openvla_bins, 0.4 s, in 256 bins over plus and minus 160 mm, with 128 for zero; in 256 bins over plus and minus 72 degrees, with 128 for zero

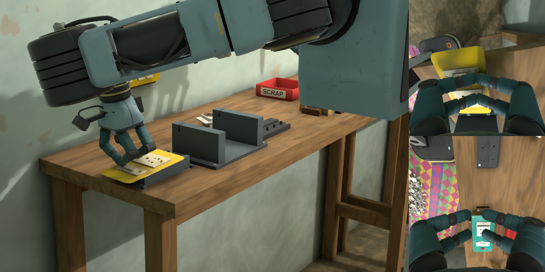R 265 -177 1501, 0 95 31, -79 -19 59, 14, tips 19 -15 109, 19 15 109, -19 15 109, -19 -15 110. L -138 55 1158, 16 93 34, -64 -17 75, 0, tips 19 5 108, 19 -7 109, -19 -5 108, -19 5 108. Base. Camera 434, 0 -95 -31

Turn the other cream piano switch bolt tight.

128 128 128 128 128 128 31 128 128 128 128 128 128 128 128 128 128 128 128 127 133 116 137 212 158 0 128 128 128 128 128 128 128 128 128 128 128 128 128 128 128
